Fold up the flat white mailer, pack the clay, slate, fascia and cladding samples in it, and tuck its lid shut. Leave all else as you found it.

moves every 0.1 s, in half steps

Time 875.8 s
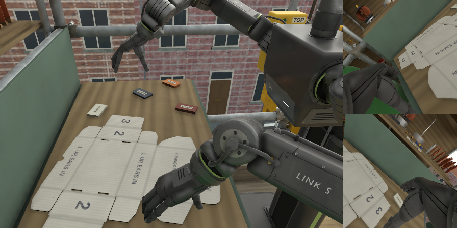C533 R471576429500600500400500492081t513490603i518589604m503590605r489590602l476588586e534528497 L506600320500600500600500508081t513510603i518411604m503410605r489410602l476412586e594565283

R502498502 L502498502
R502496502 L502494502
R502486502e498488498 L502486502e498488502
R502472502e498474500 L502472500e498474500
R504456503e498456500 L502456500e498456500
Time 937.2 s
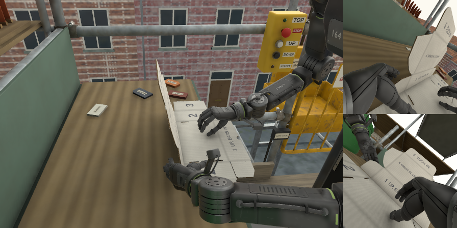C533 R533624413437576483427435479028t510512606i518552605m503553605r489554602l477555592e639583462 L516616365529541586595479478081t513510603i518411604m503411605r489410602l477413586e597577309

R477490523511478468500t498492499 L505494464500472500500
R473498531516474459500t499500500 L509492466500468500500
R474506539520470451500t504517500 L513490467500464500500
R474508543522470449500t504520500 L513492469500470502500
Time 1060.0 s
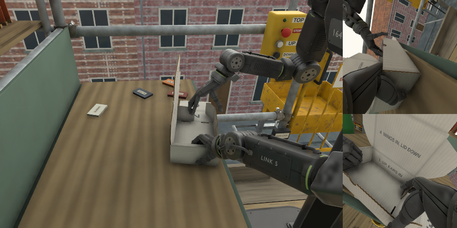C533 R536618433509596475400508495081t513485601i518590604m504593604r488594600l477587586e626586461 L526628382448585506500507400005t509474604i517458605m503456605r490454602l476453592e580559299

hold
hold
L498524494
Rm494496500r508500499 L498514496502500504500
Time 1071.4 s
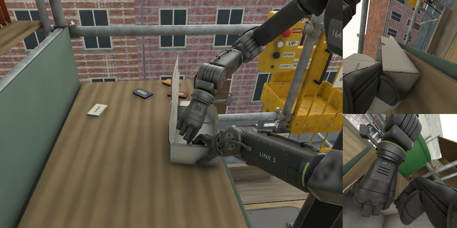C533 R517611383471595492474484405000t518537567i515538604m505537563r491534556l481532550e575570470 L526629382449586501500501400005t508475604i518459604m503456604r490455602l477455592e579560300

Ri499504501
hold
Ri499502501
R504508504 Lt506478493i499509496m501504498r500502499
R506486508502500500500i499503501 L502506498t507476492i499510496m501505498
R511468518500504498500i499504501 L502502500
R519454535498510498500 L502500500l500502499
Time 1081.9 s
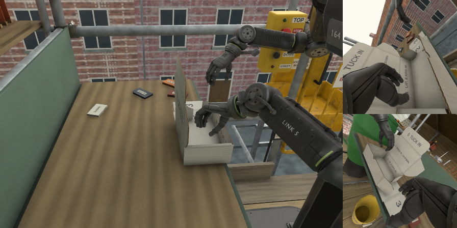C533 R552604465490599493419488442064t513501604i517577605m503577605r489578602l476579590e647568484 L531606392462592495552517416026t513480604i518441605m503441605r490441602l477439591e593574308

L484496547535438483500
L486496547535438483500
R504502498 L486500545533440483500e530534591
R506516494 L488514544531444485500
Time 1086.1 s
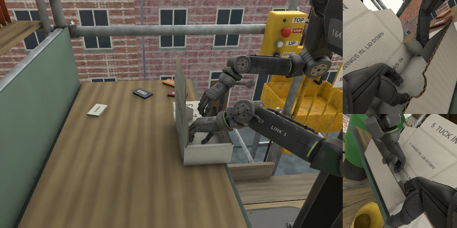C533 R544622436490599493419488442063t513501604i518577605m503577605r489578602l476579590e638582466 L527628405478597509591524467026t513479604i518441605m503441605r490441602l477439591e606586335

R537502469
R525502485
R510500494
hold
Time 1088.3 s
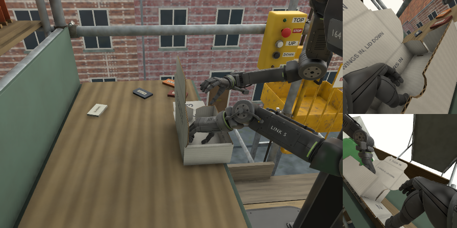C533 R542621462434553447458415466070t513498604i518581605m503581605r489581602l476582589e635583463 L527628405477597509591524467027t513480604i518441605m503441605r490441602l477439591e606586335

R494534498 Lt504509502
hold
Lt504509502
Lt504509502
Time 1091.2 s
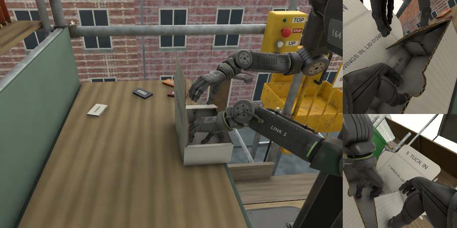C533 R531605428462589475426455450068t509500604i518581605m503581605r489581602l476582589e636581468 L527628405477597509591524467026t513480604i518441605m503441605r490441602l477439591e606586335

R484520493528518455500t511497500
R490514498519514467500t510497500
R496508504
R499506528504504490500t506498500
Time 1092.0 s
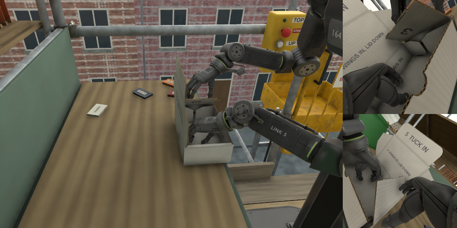C533 R530607439477596486417473451072t519496605i518581605m503581605r489581602l476582589e630582469 L527628405477597509591524467026t513479604i518441605m503441605r490441602l477439591e606586335

R497514614487488521500t495501500e521460573
R505518582479488531500t495501500e530472539 Lt503509502
R510524548470488541500t497501500e534492499 L502512498
R515530523466490549500
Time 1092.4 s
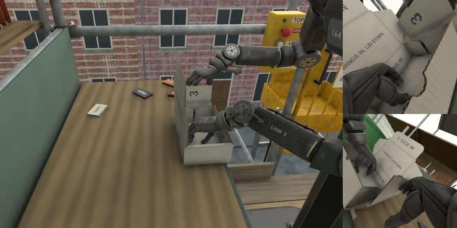C533 R530611454462588471429452449071t513497605i518581605m503581605r489581602l476582589e634577477 L527628405478597509591524467025t513479604i518441605m503441605r490441602l477439591e606586335

R518532509464490551500
R517526487468490547500
R516518463472490539500 Lt503510501
R513504436485486523500
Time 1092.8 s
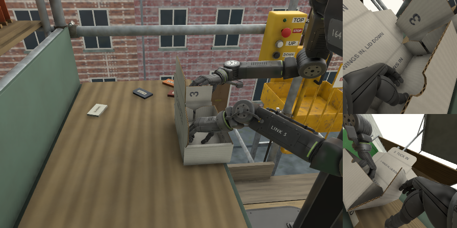C533 R532614453445571455445429456070t513498605i517581605m503581605r489581602l476582589e636582466 L527628405478597509591524467025t513479605i518441605m503441605r490441602l477439591e606586335

R509494420496480508500
R503484420510470494500
R501480430519460485500
R496482446527452479500
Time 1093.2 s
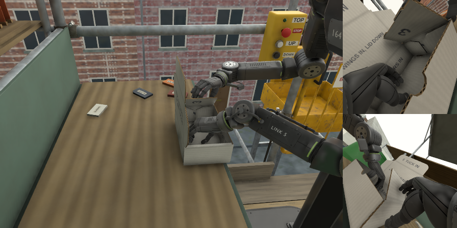C533 R533612439455573448453431444070t513498605i517581605m503581605r489581602l476582589e634583466 L527628405477597509591524467025t513479604i518441605m503441605r490441602l477439591e606586335

R496488460531450477500
R495496470531450479500 Lt503510501
R497498476529456481500
R497500484521468487500
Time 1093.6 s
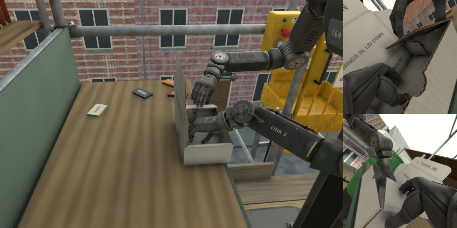C533 R533611434477585453464448423071t513498605i517581605m503581605r489581602l476582589e623579478 L527628405478597509591524467026t513480604i518441605m503441605r490441602l477439591e606586335

hold
hold
hold
hold
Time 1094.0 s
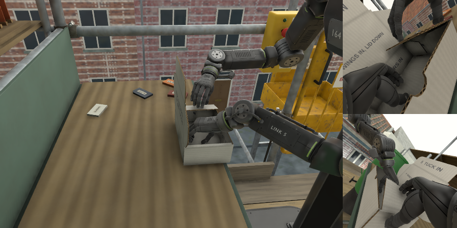C533 R533611433481587454467451419071t513498605i517581605m503581605r489581602l476582589e619578481 L527628405478597509591524467026t513480604i518441605m503441605r490441602l477439591e606586335

R496506496516498493500t500505500i501494500m500495500r500494500l501495502
R490514490533496487500t500510500i500488500m500489500r500489500l501490503
R487520487549486482500t500511500i500487500m500488500r500488500l500489502
R489526488557478482500t500498500i500487500m500488500r500488500l500489501
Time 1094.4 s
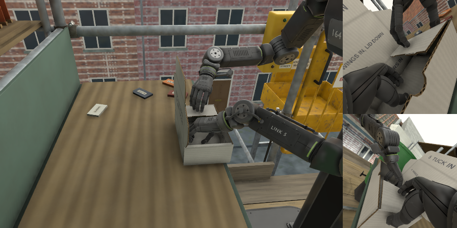C533 R532614432490595470468468411055t513504605i518569605m503572606r489569602l477570592e614576483 L527628405477597509591524467026t513479604i518441605m503441605r490441602l477439591e606586335

R490526492555474488500i500488500m500488500r500488500l500489500
R492526496546476494500i500495500m500488500r500495500l500496500
R494524500540478500500i500495500m500494500r500495500l500497500e449482512 Lt503509502
R496524502536480501500t500503500i500499500m500499499r500499500l500496500e453478516 Lt502509502
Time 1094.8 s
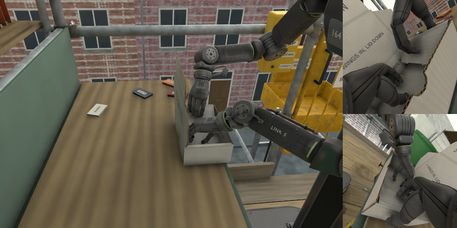C533 R531618432495600496481495402049t513500605i518560605m503562606r489561602l477563592e603573485 L527628405478597509591524467026t513479604i518441605m503441605r490441602l477439591e606586335

R496522504530480503500t500508500i500497499m501500499e461480514
R496520504524482507500r500499500
R496516506516484509500t500507500i500496500m500498500r500499500l500501500
R496514506510486510500t500505500m500497500l500497500
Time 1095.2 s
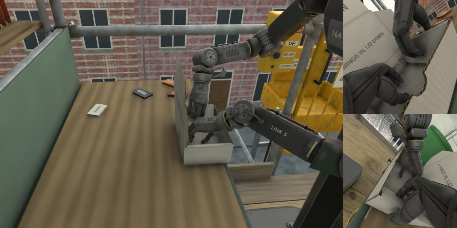C533 R530621433491599508491507401039t513509605i518557605m504562605r489560602l477560592e598571487 L527628405478597509591524467025t513479604i518441605m503441605r490441602l477439591e606586335

R496512506508488512500t500505500i500495500m500495500l500495500
R496512506506488512500t500506499i500494499m500494499r500499500l500493500 Lt502510501
R494512508504490512500t500506499i500493499m500494499l500494500
R494510508504490510500t500505500i500493500m500495500l500494500
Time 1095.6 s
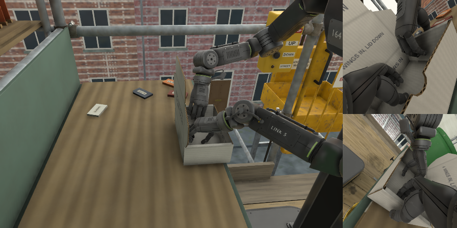C533 R529623434483598510497510401026t513515604i518552604m504555604r489559602l477552592e599571488 L527628405478597509591524467025t513479604i518441605m503441605r490441602l477439591e606586335

R496506508504492508500t500504500m500496501l500495500
R498502506502494506500t500504500i500507500m500504501l500504500
Ri499509500m500506500l499510500 Lt501511501
Ri499509500m500506500
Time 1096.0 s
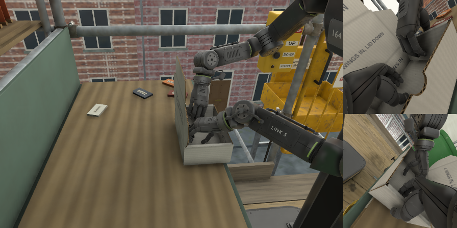C533 R529623435480597510500510401027t513519604i518559605m504559605r489559602l476557592e599570488 L527628405477597509591524467026t513479604i518441605m503441605r490441602l477439591e606586335

Ri499505500m500504500l501506499
hold
Ri500498500
Ri500497500m500499500l500501500
Ri501497500r500499500
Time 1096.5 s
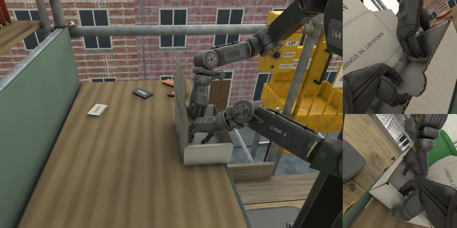C533 R529623435480597510500510401029t513520604i517562605m504562605r489560602l477560591e599570488 L527628405478597509591524467026t513480604i518441605m503441605r490441602l477439591e606586335

R500502502498498502500t500504500i500501500m500501500r500501500l500495500
R500502504494496506500i500501500m500501500r500501500
R500500506488494510500l500495500 Lt502510502
R498500508486494511500t500503500l500495500
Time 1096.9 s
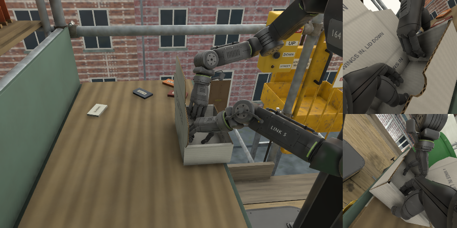C533 R528624435477597507501507400027t513523604i517563605m504563605r489561602l477556591e600570489 L527628405478597509591524467026t513480604i518441605m503441605r490441602l477439591e606586335

R498500508486494511500t499503500l500495500
R498500508486494511500l500495500
R496500508485494513500t500503500l500501500
R496500510483494513500t500503500
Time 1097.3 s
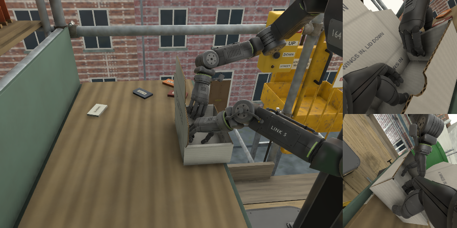C533 R528624436471596498505499400025t513525604i518563606m504563605r489561602l477554592e603570490 L527628405478597509591524467025t513479605i518441605m503441605r490441602l477439591e606586335

R496500510486496511500t500503500 Lt501510501
R498500506t500503500
Rt500503500
Rt500503500
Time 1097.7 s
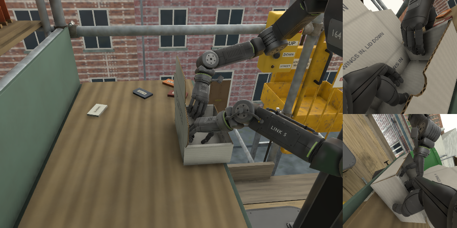C533 R527624437467594491507493401022t513529604i518564606m504563605r489561602l477556592e605570491 L527628405478597509591524467025t513479604i518441605m503441605r490441602l477439591e606586335

R500498500500500500500t500502500
Rt501511496i500492499m500496499r500498500l500503500 Lt501511501
Rt503524489i500485497m500492498r500496499
R500500500500500504500t504532482i499479494m500489497r500495499l500501500
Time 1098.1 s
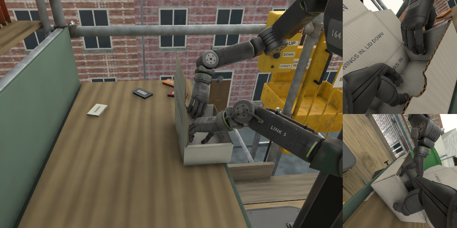C533 R527624437466594491508493401017t513532604i518562606m504562605r489560602l477559592e605570491 L527628405478597509591524467026t513480604i518441605m503441605r490441602l477439591e606586335

R500500500500500506500i499480494r501494499
R502502500500502508500i499479494m500489497l500498500
R502502500500502508500i500480494
R502502500500502508500
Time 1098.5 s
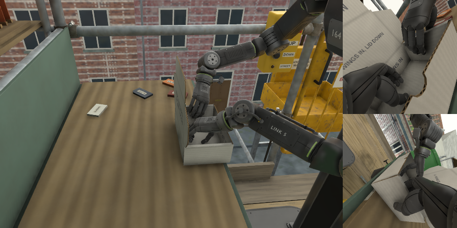C533 R527624437462592491508493401016t513533603i518562605m503561605r490560602l477557592e606570491 L527628405478597509591524467026t513480604i518441605m503441605r490441602l477439591e606586335

R500504498500502510500r500494498 Lt501510501
R502504498500502510500
R502504500500502510500
R500504500
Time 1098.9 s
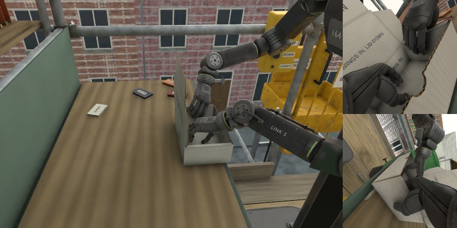C533 R527624437457590490507493401016t513532604i518561605m503561605r489559602l477557592e608570491 L527628405478597509591524467026t512480604i518441605m503441605r490441602l477439591e606586335

Lt502510502
hold
hold
R500502500492500500500
R500498502484500497500
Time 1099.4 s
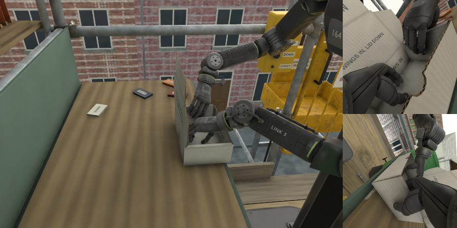C533 R527624437457590490507492401016t513532604i518561605m503561605r489559602l477557592e609570491 L527628405477597509591524467025t513479604i518441605m503441605r490441602l477439591e606586335

R500496502476500497500
R498494502474500497500
hold
Ri499487496m500494498l500497499 Lt502510501
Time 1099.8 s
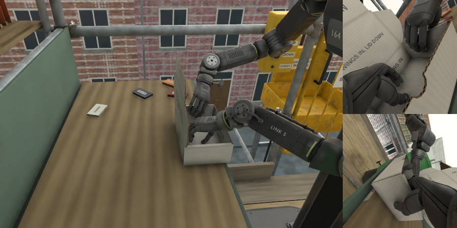C533 R527624438459589479508481402010t513534603i518556604m503557605r490558601l477558592e609571490 L527628406478597509591524467026t512480605i518441605m503441605r490441602l477439591e606586335

Rt504527484r500496499l500495499
Rt504528484m500496498r500496499
hold
Rm501496499
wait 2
R502500494508502510500t503523488i500495499m500498499r500497500 Lt503509501
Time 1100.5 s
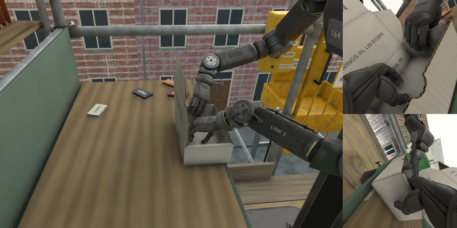C533 R527624438459588478508479403005t513536603i518552603m504554604r489556601l477558592e609571490 L527628406478597509591524467026t512480604i518441605m503441605r490441602l477439591e606586335

R504508496515504519500t502518492i500498500m499500500
R504514496521504523500t502515494i500499500r500498500
R504518498521504521500t502512495i499500500m500501500r500497499
R502522498515502515500t502510496
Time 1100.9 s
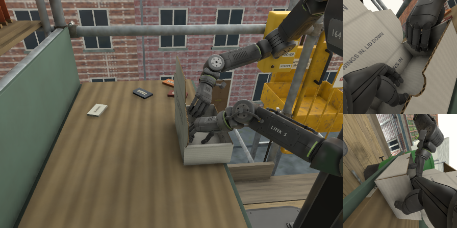C533 R527625438449585487508489401006t512537603i517554604m503556604r489556602l476558592e612571490 L527628405477597509591524467025t512479604i518441605m503441605r490441602l477439591e606586335

R502524498t503508497i500499500l502496500
R502526498t503506498
R502528500r501498500
R500532500t503508497i500497499r501500500l501499500
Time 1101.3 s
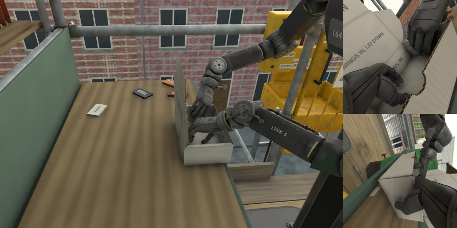C533 R527626438446584490507493401007t511536603i517554605m504556604r489556601l477556592e613571490 L527628405477597509591524467025t513479604i518441605m503441605r490441602l477439591e606586335

R500532502t503509497i500498499l500499500
R500530504t503509497
Lt500511501
R498528504 Lt500512501
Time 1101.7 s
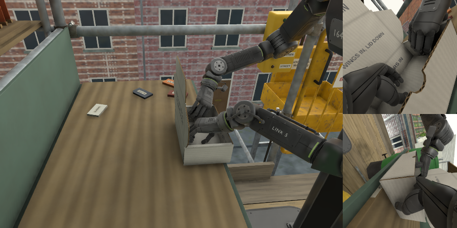C533 R528627438448585491506493400007t510535603i517553604m504556604r490556601l476556592e613572489 L527628405477597509591525467024t514478604i518441605m503441605r490441602l477439591e606586335

Rt504508497
hold
hold
R500520504500498504500t504514495i500497499m500499500 L498486500t500513502e494498492
R500512504t505516494i500495499m500498500r500499500 L498460500e491496488
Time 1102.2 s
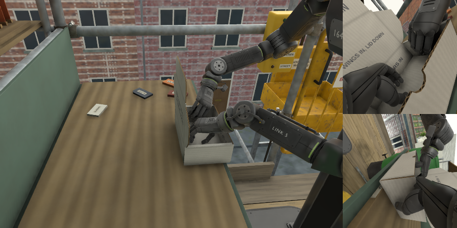C533 R528628438448585492506494400006t510536603i517553604m504556604r490556601l476556592e613572490 L528628405477597509591524467026t514480604i518441605m503441605r490441602l477439591e606586335

R502506502500500502500t505516493l501498500 L496434500t499511501e487494485
R500500498t505516493i500493498m500497499 L492418498t499500500
R485498487500500502500 L481416487t499492499
R467498475 L467420477t499491499
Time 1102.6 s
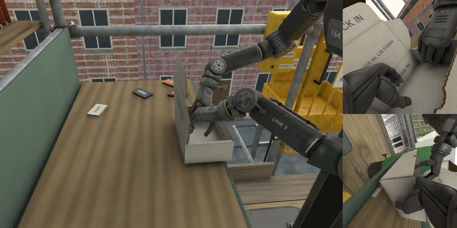C533 R527627438449586492506494400005t511537603i518554604m504556604r490557602l477556592e613571490 L526616405477597509591524467033t513487605i518441605m503441605r490441602l477439591e603585333

R449500464 L451432466t500493499
R444500458l499498499 L442440460
R444500460 L442448460
R448500462 L449456464
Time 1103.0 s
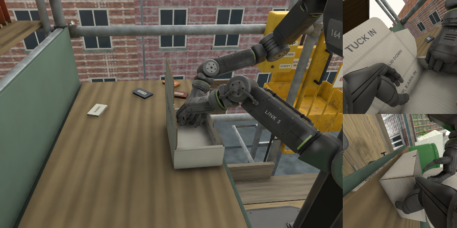C533 R519627432449585492506494400005t511537603i518554604m504555604r490556602l477556592e605574484 L517606399477597508591524467027t513480604i518441605m503441605r490441602l477439591e596582330

R463500474 L467470475
R481500485 L483484485
Rl500499500
hold
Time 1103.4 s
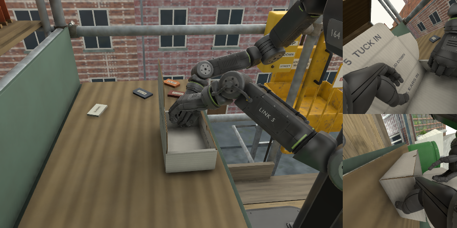C533 R514627429449585492506494400005t511537603i518554604m504555604r490556602l477556592e600575481 L513602396477597508591524467026t513480604i518441605m503441605r490441602l477439591e593580328

Rt503516492
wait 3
L502500498
hold
hold
Rt502508497i500497499m500499500r500499500l500499500 L515502465
